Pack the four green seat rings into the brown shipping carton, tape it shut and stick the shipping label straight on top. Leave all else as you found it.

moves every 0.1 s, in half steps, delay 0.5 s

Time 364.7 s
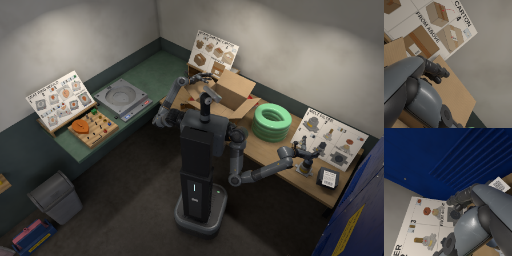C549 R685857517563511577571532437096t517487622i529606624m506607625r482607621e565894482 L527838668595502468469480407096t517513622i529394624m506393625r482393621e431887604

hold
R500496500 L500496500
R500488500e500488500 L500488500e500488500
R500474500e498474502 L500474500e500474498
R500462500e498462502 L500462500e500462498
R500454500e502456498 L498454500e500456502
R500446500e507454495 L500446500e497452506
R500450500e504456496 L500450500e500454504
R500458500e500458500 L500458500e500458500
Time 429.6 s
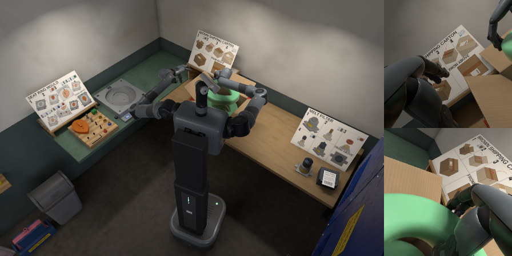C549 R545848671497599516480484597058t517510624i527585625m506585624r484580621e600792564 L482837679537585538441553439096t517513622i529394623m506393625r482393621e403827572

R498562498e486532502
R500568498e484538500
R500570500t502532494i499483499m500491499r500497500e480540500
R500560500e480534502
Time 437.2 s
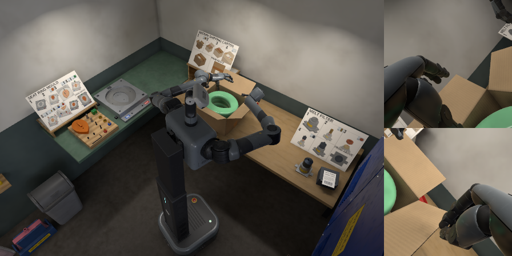C549 R605837603505599514535485593000t516540623i524552624m506550624r487552621e599785482 L557839650551585513418552478096t517513622i529394623m506393625r482393621e432827600

L478498520509510505500
Rt501504499i500497499 L461498542519522512500
L455498555522526515500
R500502500502498500500 L459498558521526514500
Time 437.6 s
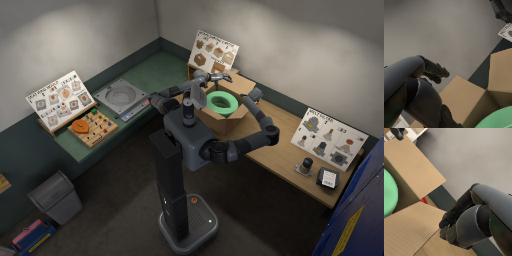C549 R603835602505599515534484593000t516540623i524552624m506550624r487552621e599785482 L555837649551585513418553479096t517513622i529394623m506393625r482393621e432827599

R503506488508486501500 L461498556521526514500
R503508474514474502500 L460498552522526515500
R502510464518470500500 L458498550522526515500
R500510464520468500500 L458496550522526515500
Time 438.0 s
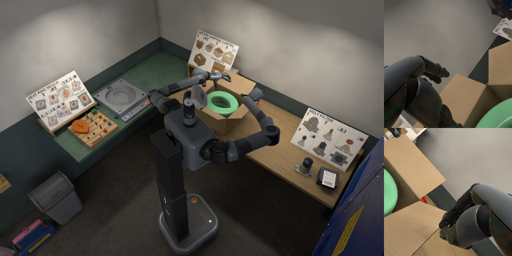C549 R603835602505599515535485593000t516540623i524552624m506550624r487552621e599785482 L553838652550586515416551485096t517513622i529394623m506393625r482393621e430821602

R500512466520468502500t501503499i500498499 L458498552522526515500
R499512470518468502500 L458502554521524514500
R501512472516470502500 L460502552521522512500
R503510474516474502500 L464500548519522512500
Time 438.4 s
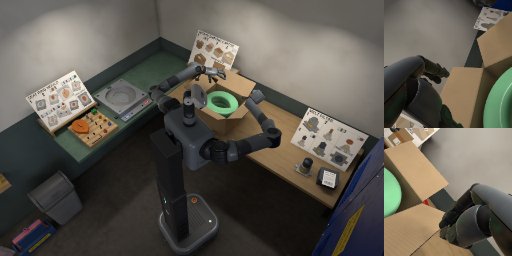C549 R603836600503598520525480595000t516541623i524552624m506550624r487552621e601787477 L542838667543588521410541513096t517513622i529394623m506393625r482393621e433817605

R503512474516476502500t500503499 L465500544519522512500
R501512476514476502500 L465500544519520512500
R499516476514474502500 L463500546521520514500
R499520476516472500500 L462500550521522514500
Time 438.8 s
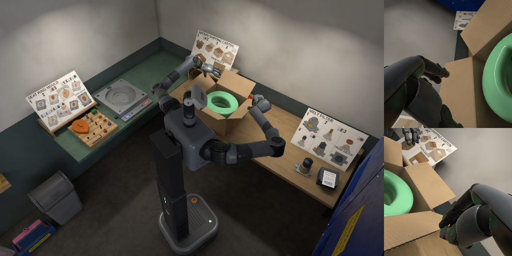C549 R603839593497594534503466594000t517541623i524552624m506550624r487552621e603789465 L533837678539588528411528537096t517513622i529394623m506393625r482393621e439815609

R499526476516474500500t501503499i500497499 L467512543519520512500
R498534482512478501500 L486542521511512507500
R495544487510482501500 L500568502
R490560499506488501500 L505578494
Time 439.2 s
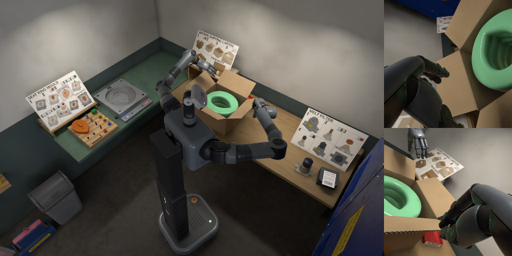C549 R603841588489589544486455588000t516541623i524552624m506550624r487552621e604790460 L525838688537587534417514554096t517513622i529394623m506393625r482393621e446811612

R483568508504494500500e486540519 L507572491
R473552521e491520523 L513556487
R464530532e493512527 L524532481
R451506541 L540500464e483508494
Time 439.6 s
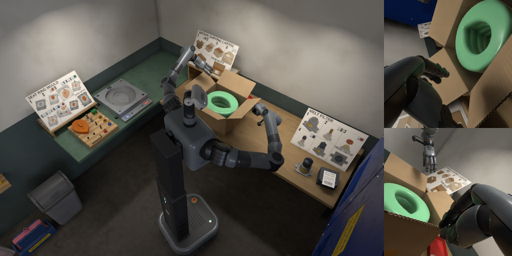C549 R602846584480584551471445578000t516541623i524552624m506550624r487552621e601809456 L519841697535585540425500566096t517513622i529394623m506393625r482393621e454808615

R445490544 L554478452498500500500t502494503
R447480544i500498500 L560468448496500502500t504490504
R451472541 L562464449496500502500t504488505
R455464539 L562464451494500501500t505488505
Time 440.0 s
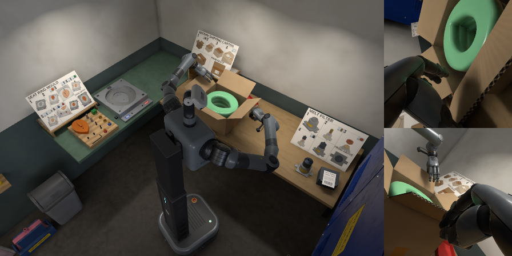C549 R599859585476582553467442574000t517541623i524552624m506550624r487552621e598818459 L521856695535585541424500565096t516515621i529394623m506393625r482393621e454815613

R453462539i500497499e508454537 L562472451492500503500t505486505
R449470543 L562486449492500503500t506484506
R446484548 L567502445490500503500t507483506
R446502550 L564514451490500503500t506486505
